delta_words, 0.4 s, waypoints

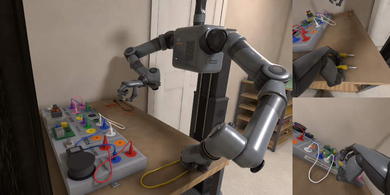R -109 272 875, -43 87 -24, -77 -49 -40, 9, tips 18 28 108, 26 65 108, 6 44 75, -13 40 67. L 197 408 541, 31 90 29, 83 -11 -55, 0, tips 17 -33 106, 25 -56 108, 6 -44 67, -13 -41 60. Base. Camera 408, 1 28 96, 100 -4 0

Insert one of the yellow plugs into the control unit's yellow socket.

R right 0t500500501i500500500m500500500r500500500 L left 1 up 30 tipaway 0t502492498i499507497m500499497r500499497 B500500500
